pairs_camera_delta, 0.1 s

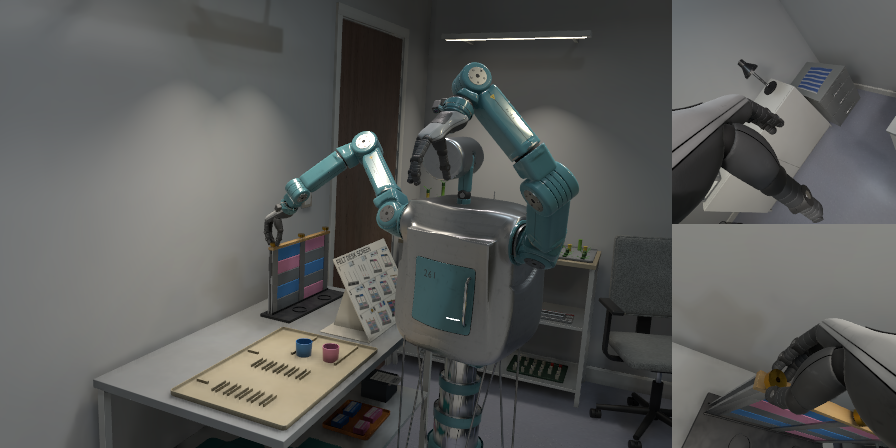R -223 64 2146, -4 98 18, -69 -16 70, 18, tips 14 29 124, 22 64 126, 4 62 125. L 197 -99 1241, -3 98 19, 70 -11 70, 96, tips 15 12 123, 21 -106 124, 4 -106 125. Base. Camera 750, 4 -98 -18

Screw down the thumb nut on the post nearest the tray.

R: position x=+1 y=+0 z=+0 rotation rx=+0.2 ry=+6.9 rz=+1.1 grip=-15 thumb thumb_x=+5 thumb_y=+20 thumb_z=-6 index index_x=-1 index_y=-16 index_z=-5 middle middle_x=+0 middle_y=-7 middle_z=-3 | L: position x=+0 y=+0 z=+0 | base forward=+0 left=+0 turn_left=+0.0
